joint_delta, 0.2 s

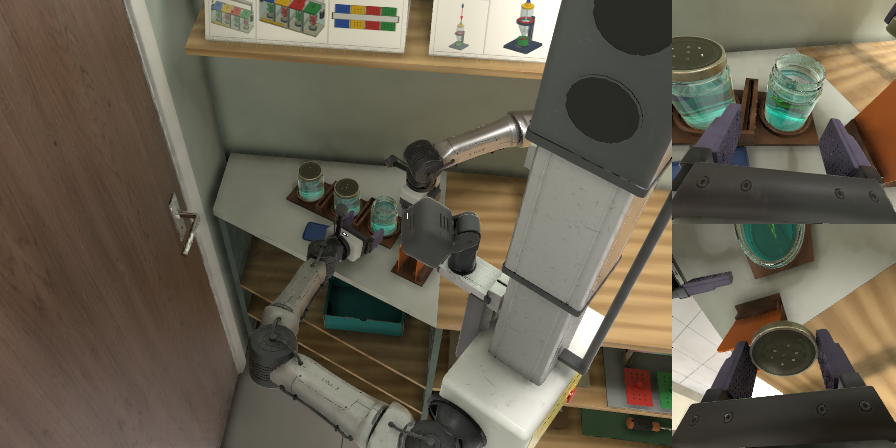R joints 123 57 -115 121 -73 84 56, 429 -270 160, 1 0 -100, 5 -100 0, 65. L joints 86 8 -105 80 -3 16 -93, 539 -198 70, 1 -96 -27, -100 -2 1, 84. Torso joints 234. Base. Camera -157 672 1540, 41 -45 -79, -76 -64 -3

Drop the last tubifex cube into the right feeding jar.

R531536494576511508540490 L569492427520524422569460 T499 B500500500
